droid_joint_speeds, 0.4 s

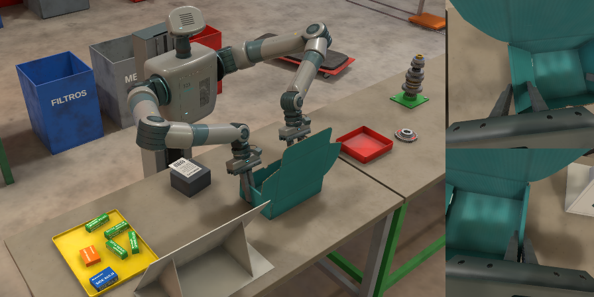R joints 107 35 -114 120 -106 73 -85, 597 -164 33, 34 -6 -94, -12 -99 2, 9. L joints 117 26 -123 112 88 -54 79, 627 81 71, 31 -12 -94, -12 -99 8, 40. Torso joints 574. Base. Camera 1547 -1243 1266, -58 57 -57, 70 71 -1

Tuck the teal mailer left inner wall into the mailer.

[0.00, 0.00, 0.00, 0.00, 0.01, 0.00, 0.00, 1.00, -0.03, -0.17, -0.13, 0.01, -0.20, -0.04, 0.18, 0.71, -0.002, 0.000, 0.000, 0.000]
